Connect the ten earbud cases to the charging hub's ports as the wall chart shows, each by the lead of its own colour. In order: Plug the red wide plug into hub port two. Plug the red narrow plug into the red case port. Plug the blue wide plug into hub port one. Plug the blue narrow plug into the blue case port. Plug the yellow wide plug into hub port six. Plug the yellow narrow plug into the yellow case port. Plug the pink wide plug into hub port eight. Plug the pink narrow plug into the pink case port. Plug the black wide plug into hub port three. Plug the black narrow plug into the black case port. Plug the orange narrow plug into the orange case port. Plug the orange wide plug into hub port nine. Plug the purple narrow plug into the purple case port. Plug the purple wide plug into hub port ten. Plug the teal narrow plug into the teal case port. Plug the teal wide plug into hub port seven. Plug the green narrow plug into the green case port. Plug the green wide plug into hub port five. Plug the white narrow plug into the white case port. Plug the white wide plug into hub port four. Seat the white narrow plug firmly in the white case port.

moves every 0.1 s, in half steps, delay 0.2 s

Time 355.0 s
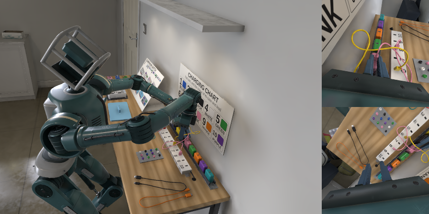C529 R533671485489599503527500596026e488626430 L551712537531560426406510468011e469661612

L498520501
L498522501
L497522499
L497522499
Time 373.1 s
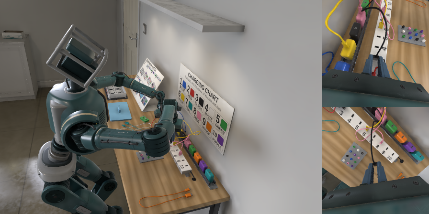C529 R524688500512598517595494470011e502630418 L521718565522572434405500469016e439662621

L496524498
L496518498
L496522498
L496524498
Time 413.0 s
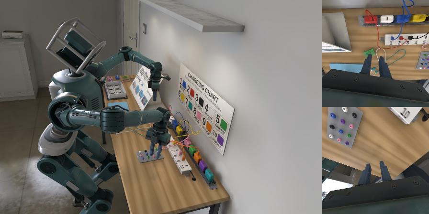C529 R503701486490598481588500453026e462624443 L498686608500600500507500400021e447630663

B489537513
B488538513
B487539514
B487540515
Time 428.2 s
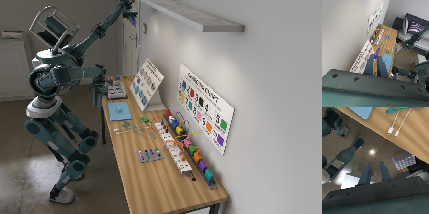C529 R416686572492599486586500449026e391615512 L457591714539558428412500452011e387615740

hold
hold
hold
hold
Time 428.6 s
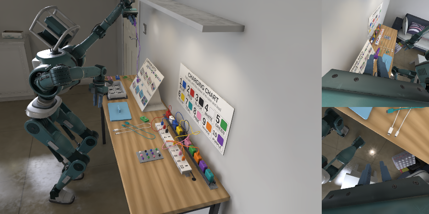C529 R416686572492599486586500449026e391615512 L457591714539558428412500452011e387615740

hold
hold
hold
hold
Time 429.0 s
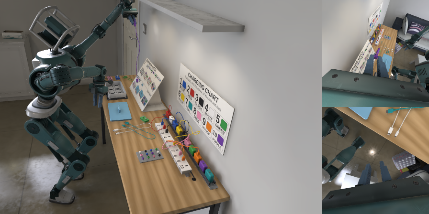C529 R416686572492599486586500449026e391615512 L457591714539558428412500452011e387615740

hold
hold
hold
hold
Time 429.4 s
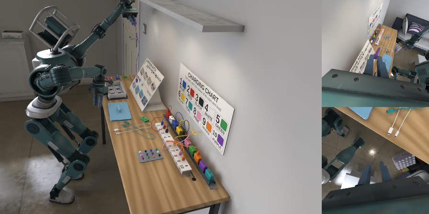C529 R416686572492599486586500449026e391615512 L457591714539558428412500452011e387615740

hold
hold
hold
hold
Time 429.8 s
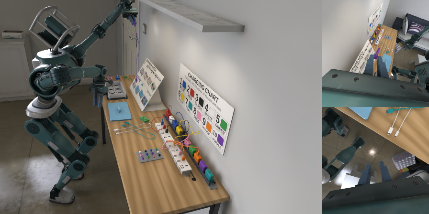C529 R416686572492599486586500449026e391615512 L457591714539558428412500452011e387615740

hold
R519520484505488497500 L502502468
R541540467511472496500 L503502438
R557558451518454494500 L506502420500502500500
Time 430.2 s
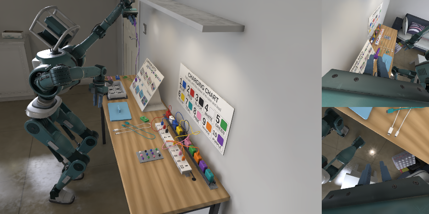C529 R416686572492599486586500449026e391616511 L457591713539558428412500452011e387616740

R562560448519444493500 L506502423
R554552454515454494500 L506504423500504500500
R539538468510472497500 L505502425
R520520483506486499500 L507504424
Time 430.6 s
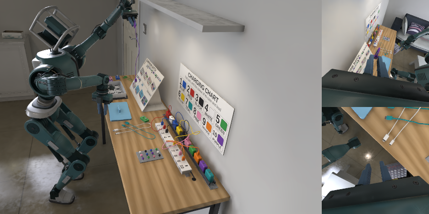C529 R428698562499600497598501480026e386628503 L458592697539558428412500453011e388617740

L505504425498502501500
R500500500 L504502424498504501500e513490486
R500500500 L504502424499504498500e512488484
Re498492501 L506502423499504498500
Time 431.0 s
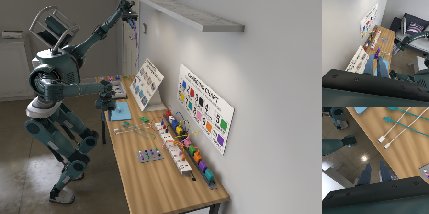C529 R431701558500600500599500489026e385630501 L459592681537558427411500454011e391616738

L505502425
L505504425500504500500
L507504424500504500500
L506502423500504500500
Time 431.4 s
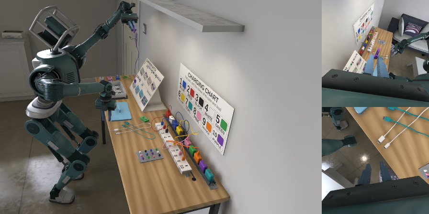C529 R431701558500600500599500489026e385629502 L460593666536557426410500456011e395613733

L506502423500504500500
L505504425
L505504425500504500500
L506504423
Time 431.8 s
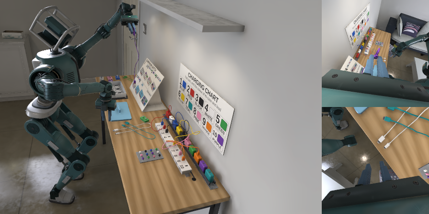C529 R431701558500600500599500489026e385629502 L461594649533558426409500459011e400611726

L506502423499504498500e518482459
L507502424497504499500
L505502425
L506504423500504500500
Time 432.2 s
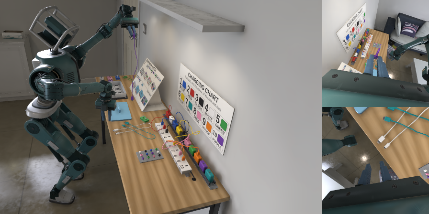C529 R431701558500600500599500489026e385629502 L463595633531558425408501462011e404608717

L507504424
L507504424500504500500
L505502425
L504502424500504500500
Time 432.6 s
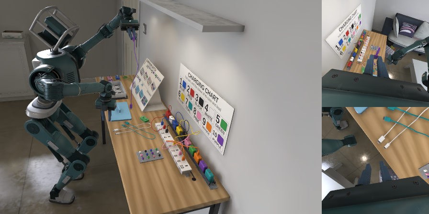C529 R431701558500600500599500489026e385629502 L464595617530558424407500464011e409605706

L504504424
L506504423499502498500
L507504424497502499500
L505502425
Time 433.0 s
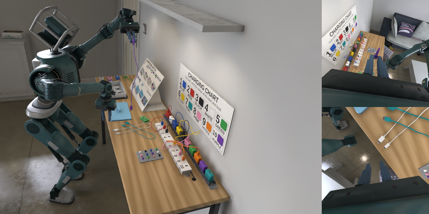C529 R431701558500600500599500489026e385629502 L465596601527558423406500466011e412604693

L505502425500502500500
L506502423
L506504423500502500500
L505504425
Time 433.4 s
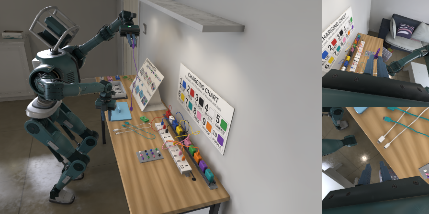C529 R431701558500600500599500489026e385629502 L466597586526558423405500468011e413603678

L504512431500502500500
L502554460505502501500
L499604494514500504500e522520534
L496630525520498507500
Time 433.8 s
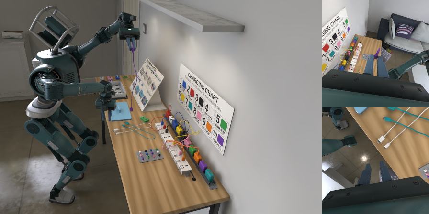C529 R431701558500600500599500489026e385629502 L467599571525558423405500470011e412605664

L489632541528500509500
L480624558538502513500
L474616575543500514500
L469600594546500515500
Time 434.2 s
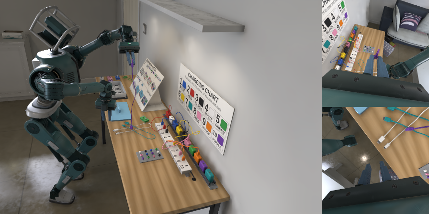C529 R431701558500600500599500489026e385629502 L465625576522571433405500469011e417609675

L465584606546500515500
L463578614544500516500
L463578614543500514500e493494548
L466584608540500514500e493496543
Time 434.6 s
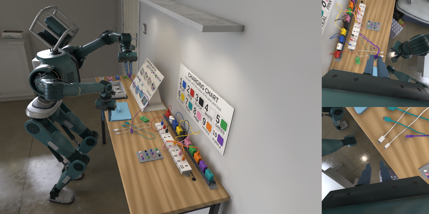C529 R431701558500600500599500489026e385629502 L459645596514590459405500469011e417609685

L467590598536500514500
L470598592532500511500
L473602585528500509500
L475604580523500507500
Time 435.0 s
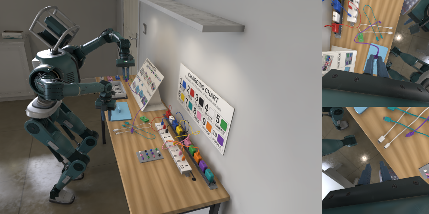C529 R431701558500600500599500489026e385629502 L452663618505599485405500469011e416610695

L475606577515500505500
L478608573508500502500e500532548
L479606568e498532548
L483582550
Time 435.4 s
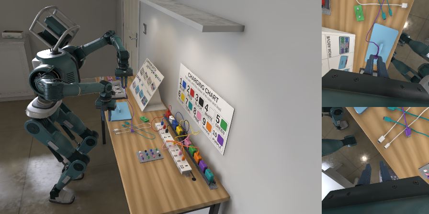C529 R431701558500600500599500489026e385629502 L446686635500600499405500469011e417617704

L489554532
L495526515
L499510505501500502500
hold
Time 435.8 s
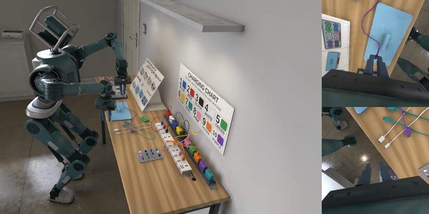C529 R431701558500600500599500489026e385629502 L443701644500600500405500469011e416621710

hold
hold
hold
R501500502
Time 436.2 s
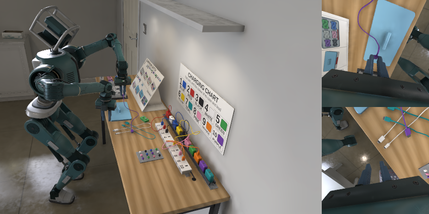C529 R431701558500600500599500489026e385629502 L443701644500600500405500469011e417622710

hold
R499500503
hold
hold
hold
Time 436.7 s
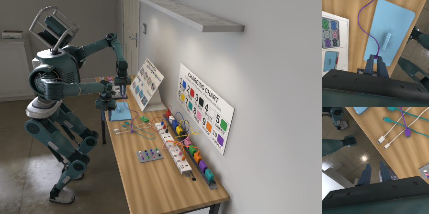C529 R431701559500600500599500489026e386629502 L443701644500600500405500469011e417622710

R525500506496498500500
R553500515491496501500
R580502523482492501500
R591504525471488503500 L500500500
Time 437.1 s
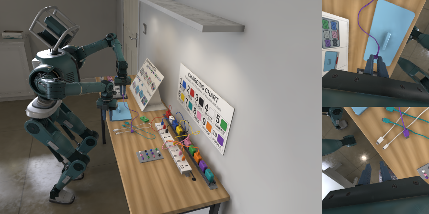C529 R437701560500600497599500490026e391627506 L443701644500600500405500469011e417621710

R598512529463484501500
R598522529458480499500
R590540524455480498500e580512629
R578554522457480497500
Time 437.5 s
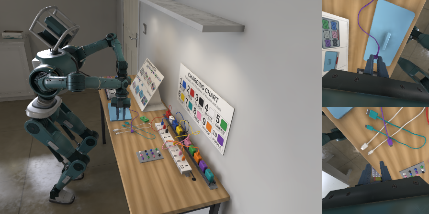C529 R456704566500596473600500501026e410626527 L443701644500600500405500469011e417621710

R553560515467486496500
R530558508481490495500e528544551
R512540500491496496500e515540517
R504518500e504528495
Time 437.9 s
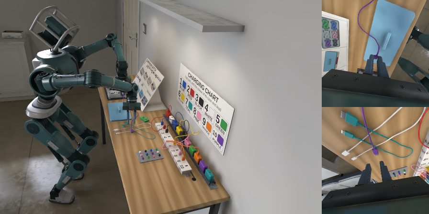C529 R468715569505587451599500511026e420633546 L443701644500600500405500469011e417622710

R502504499e499512491
Re500500500
hold
hold
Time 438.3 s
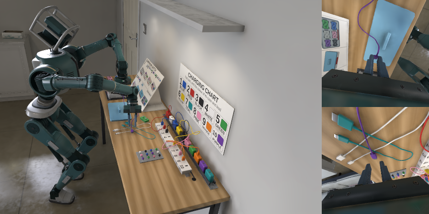C529 R469718569506587450599500511026e421636546 L443701644500600500405500469011e417621710

R499510491490494499500
R499522482483488498500
R498532485483486498500e507528508
R498530492485490497500e506534506
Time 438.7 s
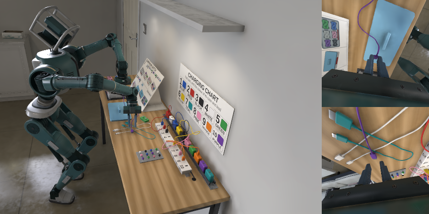C529 R469720567509583445599500515026e421637548 L443701644500600500405500469011e417621710

R498528497e506534506
R500524500495498499500
R500518500
R498514501
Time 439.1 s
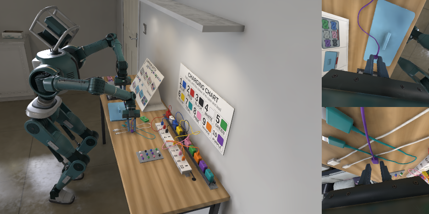C529 R468725566512579440598500520026e422643549 L443701644500600500405500469011e417621710

hold
hold
R498504508
R496504514
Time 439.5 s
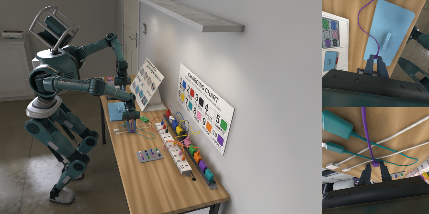C529 R468727566513578439598500520026e422644549 L443701644500600500405500469011e417621710

R495506512
R499508505
hold
hold
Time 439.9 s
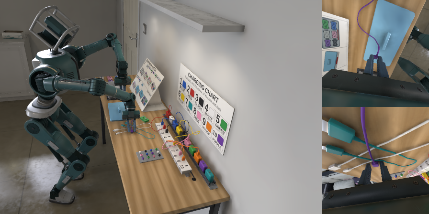C529 R468727568513578439598499520026e423645550 L443701644500600500405500469011e417621710

hold
hold
hold
R497502506
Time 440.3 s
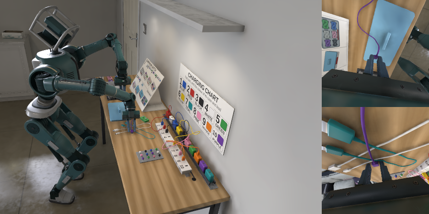C529 R468727568513578439598499520026e423645551 L443701644500600500405500469011e417621710

R498500508
R498500508
hold
hold
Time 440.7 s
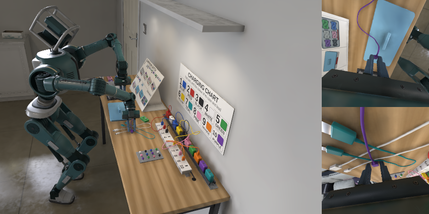C529 R468727569513578439598500520026e423644551 L443701644500600500405500469011e417621710

hold
R500502500501500502474
hold
hold
hold
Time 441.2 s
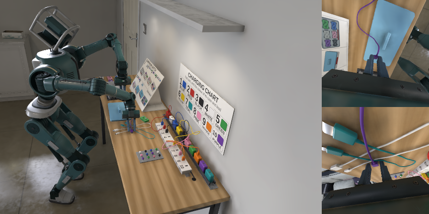C529 R468727569512579440598500520018e423645551 L443701644500600500405500469011e417621710

hold
hold
R499470498504500500500 L494480510496500498500
R497436499513500502500 L487456521491500496500
R496402500528500504500 L479432531480500493500
